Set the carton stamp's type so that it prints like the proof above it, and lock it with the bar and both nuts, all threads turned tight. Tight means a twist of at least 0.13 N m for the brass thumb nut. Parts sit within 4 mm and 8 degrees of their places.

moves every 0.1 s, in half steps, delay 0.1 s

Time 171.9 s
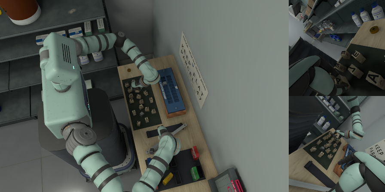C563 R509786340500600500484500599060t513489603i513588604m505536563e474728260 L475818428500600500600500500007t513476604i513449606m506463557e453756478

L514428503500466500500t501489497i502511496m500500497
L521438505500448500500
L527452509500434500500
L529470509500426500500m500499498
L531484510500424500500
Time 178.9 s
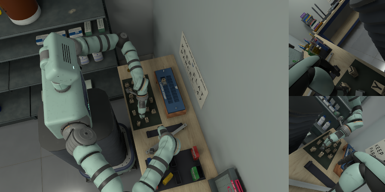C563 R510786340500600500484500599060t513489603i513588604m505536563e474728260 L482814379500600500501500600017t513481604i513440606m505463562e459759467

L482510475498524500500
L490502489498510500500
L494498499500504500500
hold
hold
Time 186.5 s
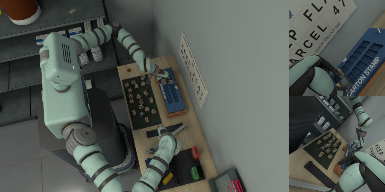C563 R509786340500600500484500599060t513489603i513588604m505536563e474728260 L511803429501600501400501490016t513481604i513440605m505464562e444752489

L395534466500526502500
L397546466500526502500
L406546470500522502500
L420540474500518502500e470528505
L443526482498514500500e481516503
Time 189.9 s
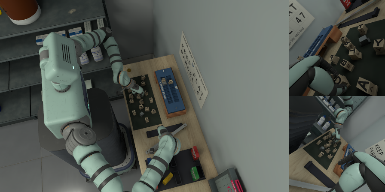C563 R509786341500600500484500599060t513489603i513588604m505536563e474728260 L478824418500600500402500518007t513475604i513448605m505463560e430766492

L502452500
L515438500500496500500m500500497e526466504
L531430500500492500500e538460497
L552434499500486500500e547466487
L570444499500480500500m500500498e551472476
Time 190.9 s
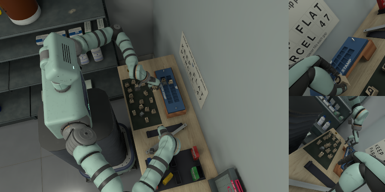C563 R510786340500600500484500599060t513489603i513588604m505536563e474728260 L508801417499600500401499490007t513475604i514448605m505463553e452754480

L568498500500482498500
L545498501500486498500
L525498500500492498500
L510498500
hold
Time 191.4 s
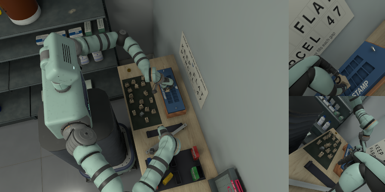C563 R510786340500600500484500599060t513489603i513588604m505536563e474728260 L522802417499600500403499476007t513475604i514448605m505462553e457754473

hold
hold
L495504503500496498500
L495510503
L496520501500496500500
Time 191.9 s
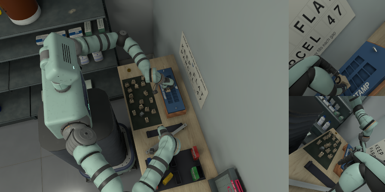C563 R510786340500600500484500599060t513489603i513588604m505536563e474728260 L522803417500600501403501475007t513475604i514448605m505462553e457755473

L496526501
L498524501
L498520501
L496514501
L498508501
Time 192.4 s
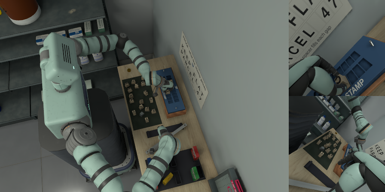C563 R510786340500600500484500599060t513489603i513588604m505536563e474728260 L522810417500600501404500474007t513475604i514448605m505462553e456759472

hold
L498500501t501492498i501507498
Lt500497499i500503499
Lt500501500i500499500
Li500499500
Lt500502500i500498500
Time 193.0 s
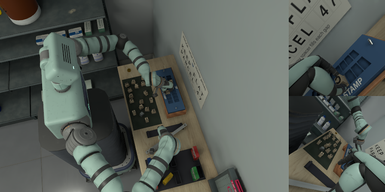C563 R509786340500600500484500599060t513489603i513588604m505536563e474728260 L522810417500600501404500474010t513477604i513446606m505462553e456759472

Lt500503500i500498500
Lt500505500i500494500m500500501
Lm500501505
L498496501t500502500m500502506
Li499498500m500501506
Lm500500505
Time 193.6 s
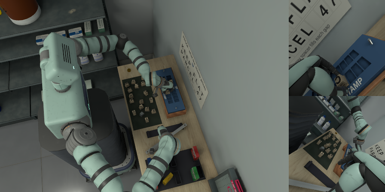C563 R509786340500600500484500599060t513489603i513588604m505536563e474728260 L522810417500600501404500474016t513481604i513440606m505464558e456759472

hold
hold
L498490501m500500502
L498482501
L496472501
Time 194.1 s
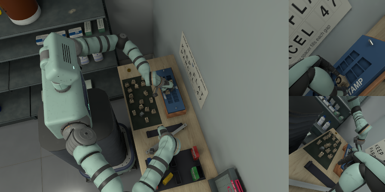C563 R510786340500600500484500599060t513489603i513588604m505536563e474728260 L522809417500600501404500473016t513481604i513440606m505464562e456758472

L492464498e507480506
L480470489498504500500e505482505
L466482479498506500500
L447500466500510500500
L429518455500514500500
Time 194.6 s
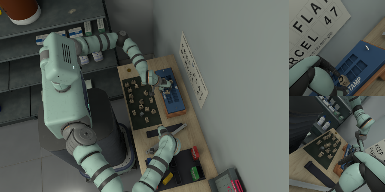C563 R510786340500600500484500599060t513489603i513588604m505536563e474728260 L515804413501600500402501478016t513481604i513440606m505464562e456757474

L418534449500516500500
L415546446500518502500
L424544450500516502500
L436536459500512500500e492530484
L453522472500508500500
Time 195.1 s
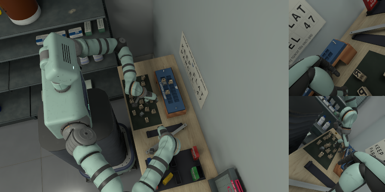C563 R509786340500600500484500599060t513489603i513588604m505536563e474728260 L495815399501600500400501492016t513481604i513440606m505464562e452767470

L471510483500506502500
L487502493
hold
hold
L498502501
L498506501
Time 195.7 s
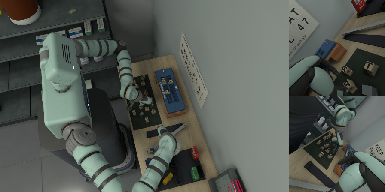C563 R510786340500600500484500599060t513489603i513588604m505536563e474728260 L491817396500600500400500495016t513481604i513440606m505464562e452769469

L496514501
L495522503
L497526503
L498524501t500498501i500504500
L498516501t500496501i500506500
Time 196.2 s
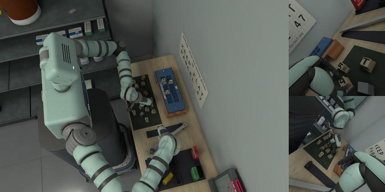C563 R509786340500600500484500599060t513489603i513588604m505536563e474728260 L491823397500600500400500495016t513481604i513440606m505464562e450771468

L498510500t500496500i500506500
Lt500494500i500506500
Lt500494500i501506500
Li501506500
Lt500497499i500504499
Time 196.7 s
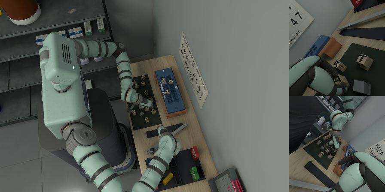C563 R509786340500600500484500599060t513489603i513588604m505536563e474728260 L491825396500600500400500495008t513476605i513447606m505464563e450772468

Lt501493497i501508497m500500498
Lt501489496i502511495m500500497
L498496501i502511496
L498490501t501488497m500500497
L498480501m500500497
L500464502
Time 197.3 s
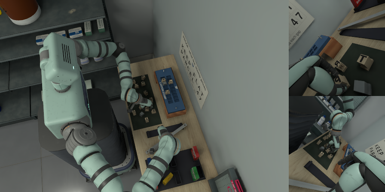C563 R510786340500600500484500599060t513489603i513588604m505536563e474728260 L491824397500600500400500495007t513475604i513449605m505463559e450772468

L503448505m500500497e513476507
L514434512500498498500e518464511
L529428517500496498500e522458512
L549434529500492500500i501511497m500500498
L566446539500490500500
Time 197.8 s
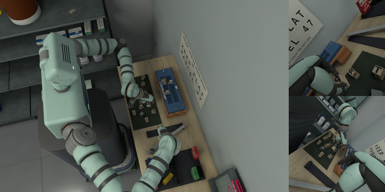C563 R509786340500600500484500599060t513489603i513588604m505536563e474728260 L496809399501600500400501493006t513475604i513448605m506463556e454762471

L577462546500490500500
L582476549500488500500i502512496m500499498
L586488552500488500500
L584494550500488498500
L573496545500490498500
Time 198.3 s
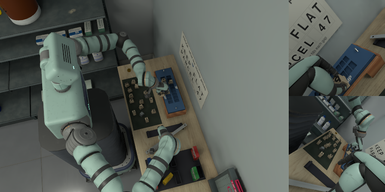C563 R510786340500600500484500599060t513489603i513588604m505536563e474728260 L519802412499600500402499482007t513475605i513449605m506462553e457755472

L559498537500492498500
L541498527500494498500e508490492
L523498514e508492494
L509498506500498498500e503498497
hold
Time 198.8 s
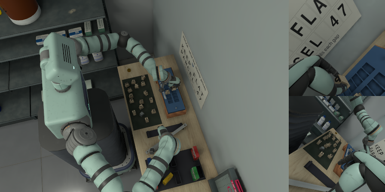C563 R509786340500600500484500599060t513489603i513588604m505536563e474728260 L532802420500600500403500476007t513475605i513449605m506462553e459753470

L498496501
hold
hold
L496504501
L494510499
L494520499
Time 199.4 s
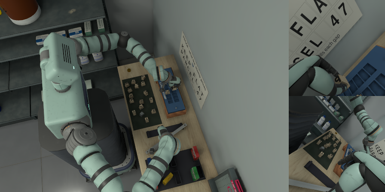C563 R510786340500600500484500599060t513489603i513588604m505536563e474728260 L532803420500600501403500476007t513475605i513449605m506462553e459754470

L496526499
L498524501
L498518501
L498512501498500500500
L498508501
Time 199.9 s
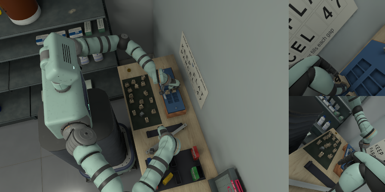C563 R510786340500600500484500599060t513489603i513588604m505536563e474728260 L531809419500600501403500476007t513475605i513449605m506462553e458757469

L498504501
L498500501t501491498i501508498
Lt500497499i500503499
Lt500501500i500499500
L500496502i500499500
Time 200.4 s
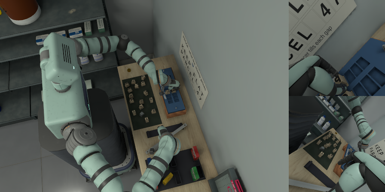C563 R510786340500600500484500599060t513489603i513588604m505536563e474728260 L531810419500600500403500476007t513475605i513448606m506462553e458758469

Lt500502500i500498500
Lt500502500i500498500
Lt500504500i500496500
Lt500503500i500496500m500500502
Lt500501500m500501504
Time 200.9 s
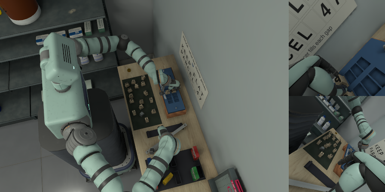C563 R510786340500600500484500599060t513489603i513588604m505536563e474728260 L532810419500600500403500476013t512479605i513444606m506462553e458758469

L496496501m500500505
Lm500500505
Lm500500504
hold
hold
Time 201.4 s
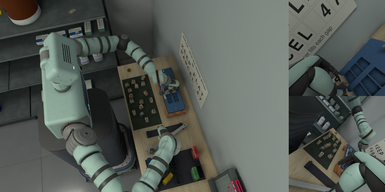C563 R510786340500600500484500599060t513489603i513588604m505536563e474728260 L531810419500600500403500476014t513479605i513442606m506463560e458758469

L498490501
L498482501
L496470501m500500501
L493464502500504500500t500502500i500499500
L482470506500516500500m500500502
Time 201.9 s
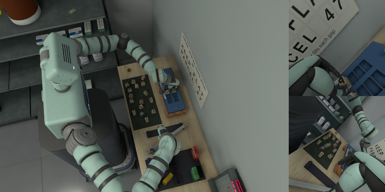C563 R510786340500600500484500599060t513489603i513588604m505536563e474728260 L531806419500600500403500476014t513479605i513442606m506463560e458757470

L469480509500530500500
L453490515500548500500
L440496518500564500500e454482567
L433496520500572500500
L429498521500578502500
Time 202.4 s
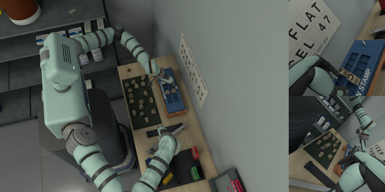C563 R509786341500600500484500599060t513489603i513588604m505536563e474728260 L520803422501600500402501518016t512481605i513441606m506463562e451753482

L427498521500580502500
L427498521500578502500
L427498521500578502500
L427498521500580502500
L427498521500580502500
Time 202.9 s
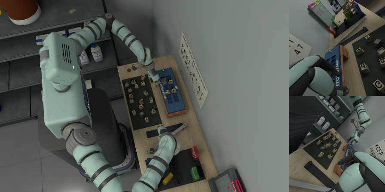C563 R509786341500600500484500599060t513489603i513588604m505536563e474728260 L498803429501600501446500584017t512481605i513441606m506463562e435744498

L429498521498580501500
L427498521498580501500
L427500519500580502500
L427508521501580502500
L427520521501580502500
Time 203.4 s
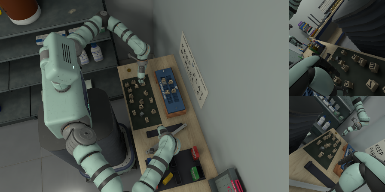C563 R509786341500600500484500599060t513489603i513588604m505536563e474728260 L479804434501600500518500598017t512481605i513441606m506463562e430744501

L427534519501580502500
L427546519501578502500
L435546519500570502500
L445538515500560502500
L460524511501542502500
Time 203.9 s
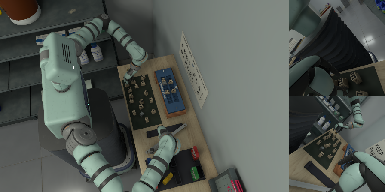C563 R509786341500600500484500599060t513489603i513588604m505536563e474728260 L462815439501600499575500566017t512481605i513441606m506463562e430750499

L476510506502526500500
L489502501
L496500501
hold
hold
L498502500500502500500
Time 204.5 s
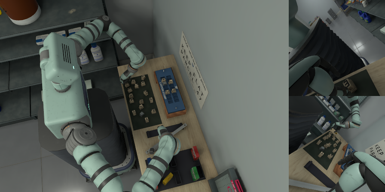C563 R509786341500600500484500599060t513489603i513588604m505536563e474728260 L459817440500600500582500557017t512481605i513441606m506463562e431750499

L499506498
L499514498
L498522500
L498526500500502500500
L498524500t500496500i500504500
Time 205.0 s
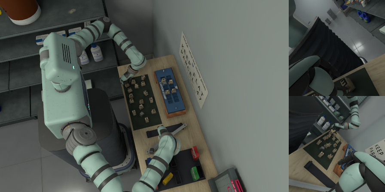C563 R509786341500600500484500599060t513489603i513588604m505536563e474728260 L459820440500600500583500556017t512481605i513441606m506463562e431753498

L498516500t500494500i500507500
L498510500t500494500
Lt500495500i500507500
Lt500495500i500507500
Lt501497499i501505499
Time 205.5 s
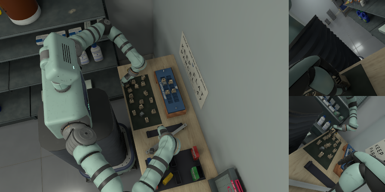C563 R509786341500600500484500599060t513489603i513588604m505536563e474728260 L459825440500600500584500555008t512476605i513447606m506463562e431756497

Lt501493498i502508497m500500498
Lt501488496i502512495m500500497
Li502511496
Lt501487496i502512496m500500497
Li502512496m500500497
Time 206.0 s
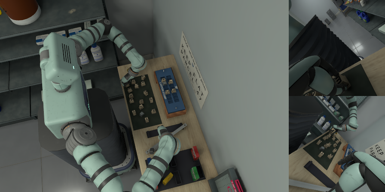C563 R509786341500600500484500599060t513489603i513588604m505536563e474728260 L459825440500600500583500555007t513475604i513449606m506463559e431756497

L498492500t501488497
L498486500
L498472500500498500500m500500497
L500454500
L506438500500490500500
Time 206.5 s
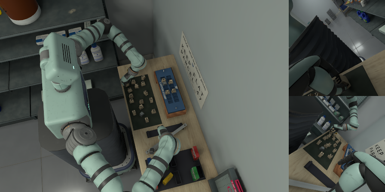C563 R509786341500600500484500599060t513489603i513588604m505536563e474728260 L459821439500600500583500556007t513475605i514449606m506463556e431752498

L516426496500478500500m500500498
L527428490500460500500
L542442488500444500500
L551460486500432500500
L557474485498424500500
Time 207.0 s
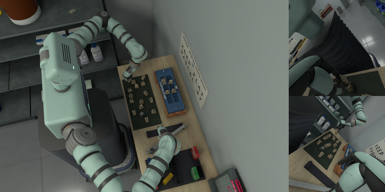C563 R509786341500600500484500599060t513489603i513588604m505536563e474728260 L465805438500600501564499577007t513475605i514449606m506463553e430744501

L558488484498422500500
L558496484498422500500
L560498484500420498500
L560498484500420498500
L558498484499422498500
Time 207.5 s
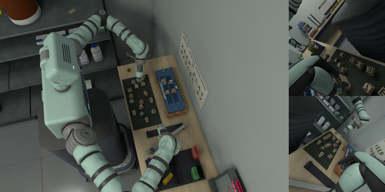C563 R509786341500600500484500599060t513489603i513588604m505536563e474728260 L483802433499600501488499599007t513475605i514449606m506463553e429743501

L558498484500422498500
L558500482500420498500
L558498482500420498500
L558498482500422498500
L560498482501420496500
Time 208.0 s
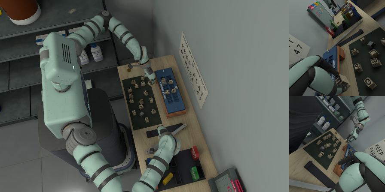C563 R509786341500600500484500599060t513489603i513588604m505536563e474728260 L500802428498600500424499564007t513475605i514449606m506463553e437744497

L560498484501420496500
L560498484501420496500
L556498483502426499500
L547498485502434499500t502488496m500499499
L535498490503450497500
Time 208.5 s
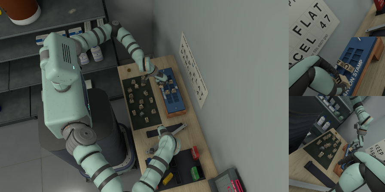C563 R510786341500600500484500599060t513489603i513588604m505536563e474728260 L516801424499600499400499498007t513475605i514449606m506463553e451751483

L522498493502468499500
L511498497500482498500
L502498500500492498500
hold
hold
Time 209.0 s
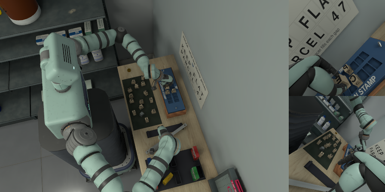C563 R509786340500600500484500599060t513489603i513588604m505536563e474728260 L521802422500600500403500476007t513475604i514449606m506462552e454753478

L498504501
L495510503
L495518503500498500500
L497526503
L498524501
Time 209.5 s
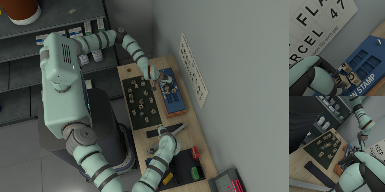C563 R509786340500600500484500599060t513489603i513588604m505536563e474728260 L521805423500600500403500475007t513475604i514449606m506462552e454755477

L498518501
L498512501
L498506501
L498504501
Lt502491498i501509497
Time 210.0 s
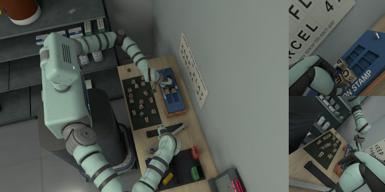C563 R510786340500600500484500599060t513489603i513588604m505536563e474728260 L521810423500600500403500475007t513475604i514449606m506462552e453757477

Lt500497499i500503499
Lt500501500i500499500
Lt500501500i500499500
Lt500502500i500498500
Lt500502500i500498500
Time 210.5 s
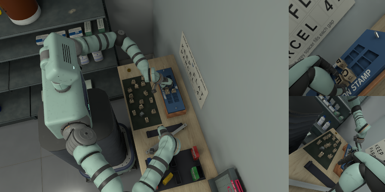C563 R509786340500600500484500599060t513489603i513588604m505536563e474728260 L521810423500600500403500475010t513477604i513447606m506462552e453757477

Lt500506500i500493500m500500502
Lt500504500m500501505
Lt500502500i500496500m500500506
hold
Lm499500505
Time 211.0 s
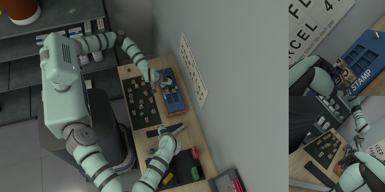C563 R509786340500600500484500599060t513489603i513588604m505536563e474728260 L521810423500600500403500475017t513481604i513440606m506463557e453757477

hold
Lm500501504
Lm500500501
Lm500500501
L498496500
L498490500
